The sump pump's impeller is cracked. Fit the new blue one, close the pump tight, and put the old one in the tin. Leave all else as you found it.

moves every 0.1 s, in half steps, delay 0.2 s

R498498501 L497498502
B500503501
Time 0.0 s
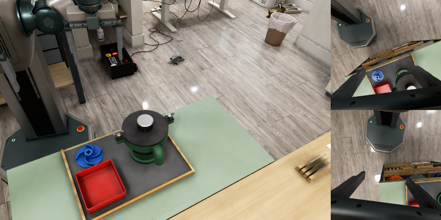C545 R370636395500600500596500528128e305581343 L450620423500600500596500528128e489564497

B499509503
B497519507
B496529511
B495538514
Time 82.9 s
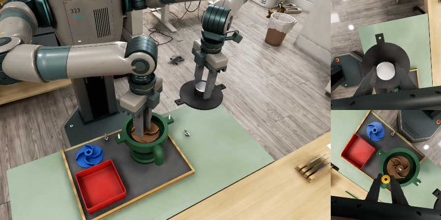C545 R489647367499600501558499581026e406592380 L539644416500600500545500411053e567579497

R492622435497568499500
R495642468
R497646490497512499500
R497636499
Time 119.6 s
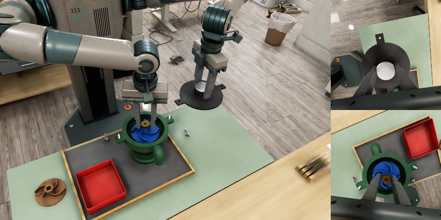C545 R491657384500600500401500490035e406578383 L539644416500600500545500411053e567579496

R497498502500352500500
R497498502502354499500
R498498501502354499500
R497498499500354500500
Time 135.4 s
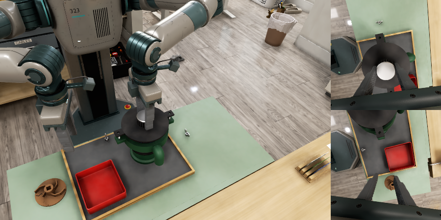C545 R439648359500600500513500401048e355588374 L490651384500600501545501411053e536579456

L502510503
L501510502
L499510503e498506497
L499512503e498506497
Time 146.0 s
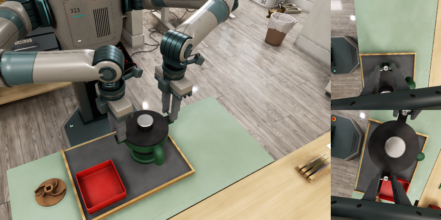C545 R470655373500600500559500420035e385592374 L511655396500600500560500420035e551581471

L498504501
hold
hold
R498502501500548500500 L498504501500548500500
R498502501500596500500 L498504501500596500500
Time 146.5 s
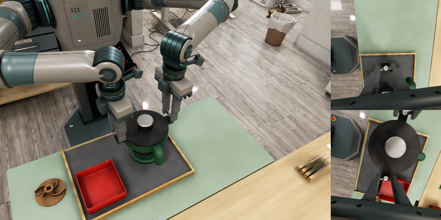C545 R470655373500600500559500420035e385592374 L511655396500600500560500420035e551581471

R498502501500632500500e499486503 L498504501500634500500
R498502501498646501500 L498504501500646500500
R500502500498650501500 L498504501500648500500
R500502500498650501500 L498504501500650500500
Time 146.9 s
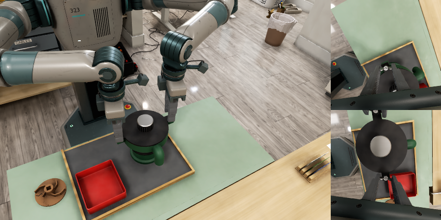C545 R470655373500600501512501401035e385591374 L511655396500600500512500401035e552583470

R500502500498650501500 L498504501500650500500e501522495
R500502500498650501500 L498504501500652500500
R499502498498650501500e506478506 L498504501500652500500
R497502499498650501500 L498504501500652500500
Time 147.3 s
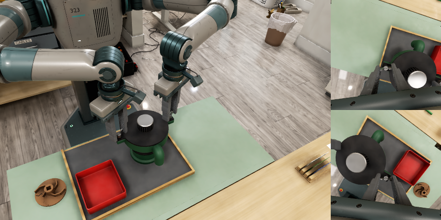C545 R470656373500600500441500419035e385588375 L511655396500600501442500419035e552587470

R497502499498650501500 L497504499500650500500
R497502499498650501500 L497504499500650500500
R497502499498650501500 L497504499498650501500
R497502499500650500500 L497504499498652501500
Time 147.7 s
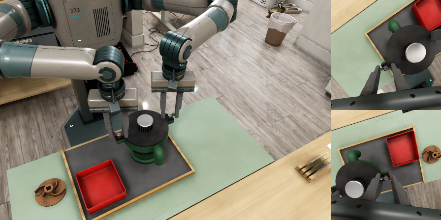C545 R470656373500600500400500502035e385584375 L511655396500600501400500501035e553590469

R497502499501650502500e510478508 L497504499500652500500e501516497
R497502499501642502500 L497504499500644500500
R497502499501604502500 L497504499500604500500
hold
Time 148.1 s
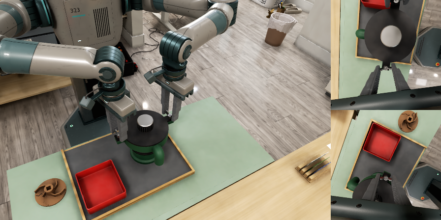C545 R470656373500600500436500577035e385581376 L511655396501600500436500577035e553593469

hold
hold
hold
hold
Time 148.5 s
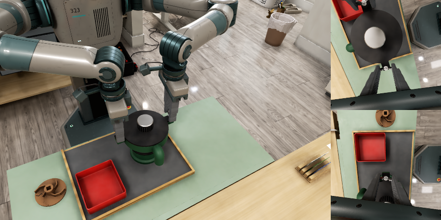C545 R470656373500600500466500594035e386578377 L511655396501600500465500594035e553593469

R498498501500500500500 L498498501
hold
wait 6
R498498501500500500510 L498498501500500500510
R498498501500500500509 L498498501500500500509
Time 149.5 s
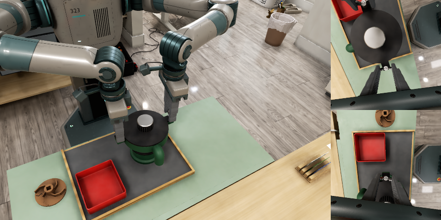C545 R470656373500600500466500594035e385578377 L511655396501600500466500594035e553593469

hold
hold
hold
hold
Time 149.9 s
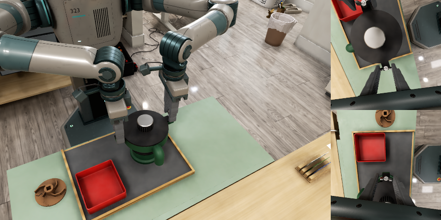C545 R470656373500600500466500594044e385578377 L511655396501600500465500594035e554593469

R499498503500490500500 L499498503500490500500
R498500501500448500500 L498502501500448500500e496478500
R498502501500402500500 L498504501500404500500e493470500
R497502499500370500500 L498504501500370500500
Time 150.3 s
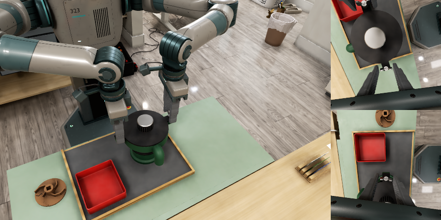C545 R470656373500600500465500594044e385578377 L511655396500600500465500594044e553593469

R497502502498356501500 L497502502500356500500
R498500501500352500500 L498500501500352500500e493478500
R499498503500352500500 L499498503500352500500
R499498503500352500500 L499496503500352500500
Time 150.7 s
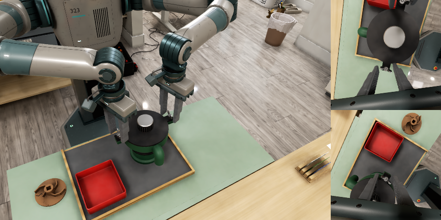C545 R470656372500600500416500555044e385582376 L511656396500600500416500555044e553589469

R498498501500352500500 L499498503500350500500
R498498501499350498500e504520495 L498498501499350498500
R498500501500350500500 L498498501499350498500
R499498503500350500500 L498498501500352500500
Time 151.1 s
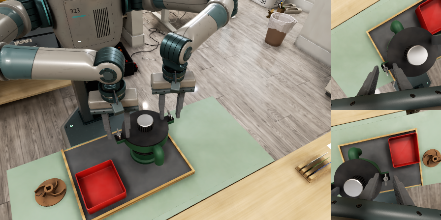C545 R470656373500600500404500473044e385586375 L511656396500600501404500473044e552585470

R499498503500352500500 L498498501500352500500
R499498503500352500500 L499500503500350500500
R498500501500352500500 L499498503500350500500e487472498
R498498501502372499500 L499498503500372500500
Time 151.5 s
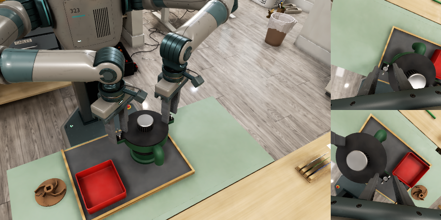C545 R470656373500600500457500410044e385589374 L511656396500600500457500410044e551581470

R499498503500416500500 L499498503500418500500
R499498503500460500482 L499498503500460500482
hold
hold
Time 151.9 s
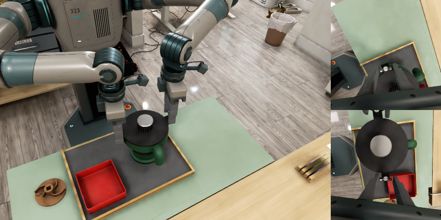C545 R470656372500600500529500404044e385592374 L511656396500600500529500404044e550577471

hold
hold
hold
hold
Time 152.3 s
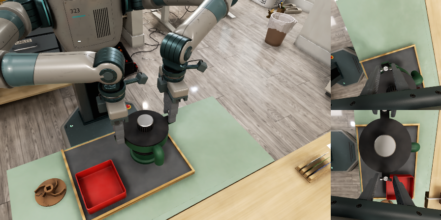C545 R470656373500600500535500406035e385592374 L511656396500600500535500406035e550577471

hold
R498498501500522500500e501492502 L498498501500522500500
R498498501500566500500 L498498501500566500500
R498498501500608500500 L499498503500610500500
R500498500500636500500 L499498503500636500500
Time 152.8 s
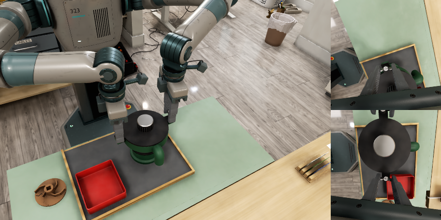C545 R470656373500600500532500405035e385592374 L511656396500600500533500406035e550577471

R500498500500646500500 L500498500500646500500
R500498500500648500500 L500498500500648500500
R500498500500648500500 L500498500500648500500
R500498500498648501500e503480505 L500498500500648500500
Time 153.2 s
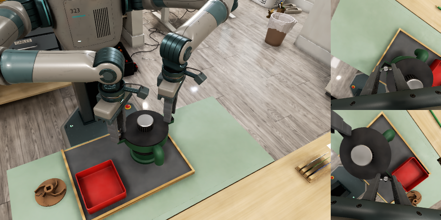C545 R470656373500600500456500410035e385589374 L511656396500600501456500410035e551581470

R500498500498650501500 L500498500500648500500
R498498501498650501500 L500498500498650501500e501518495
R497498499498650501500 L499498498498650501500
R497498499498648501500 L497498499498650501500
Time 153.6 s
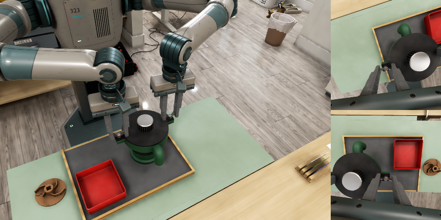C545 R470656373500600500407500464035e385586375 L511656396500600501407500464035e552585470

R497498499498648501500 L497498499500648500500
R497498499498648501500e510474508 L497498499500648500500
R497498499500648500500 L497498499498648501500
R497498499500616500500 L497498499500616500500
